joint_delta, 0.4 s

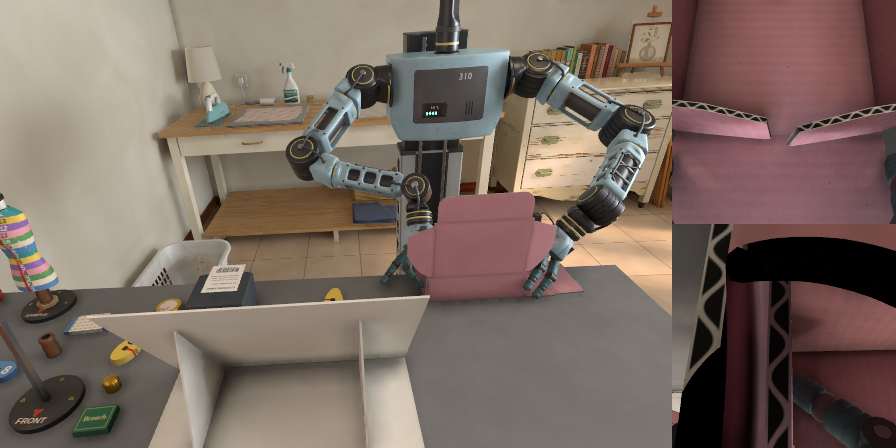R joints 48 42 -78 111 17 -71 -14, 517 -131 784, 63 0 -78, 1 100 1, 112, tips 19 -92 115, 19 96 112, -19 10 127, -19 -13 128. L joints 55 47 -79 88 108 -49 22, 480 87 779, 2 -69 -72, -100 -1 -2, 112, tips 15 76 126, 19 -80 123, -19 -74 125, -19 70 127. Torso joints 658. Base. Camera 1236 -294 1332, -88 -3 -47, -1 100 -6

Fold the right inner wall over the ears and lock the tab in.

R500500500499501501500500t500500500i500500500m500501500r500501500 L498493499487504494497499t506488506i500503502m500508503r500491503 B500500500
